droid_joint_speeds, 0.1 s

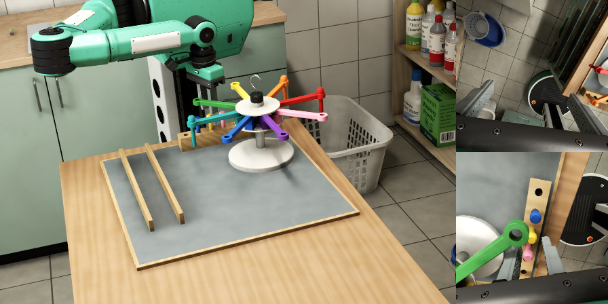R joints 96 40 -96 133 -89 85 -9, 400 -123 976, 1 1 -100, -98 -20 -1, 30. L joints 131 52 -109 91 -65 104 -142, 568 348 1238, 0 0 -100, 0 -100 0, 110. Torso joints 625. Base. Camera 2109 -819 1794, -81 35 -46, 44 89 -9

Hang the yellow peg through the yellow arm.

[-0.14, 0.02, -0.09, -0.01, -0.20, -0.06, -0.01, 0.73, 0.00, 0.00, 0.00, 0.00, 0.00, 0.00, 0.00, 0.00, 0.000, 0.000, 0.000, 0.00]
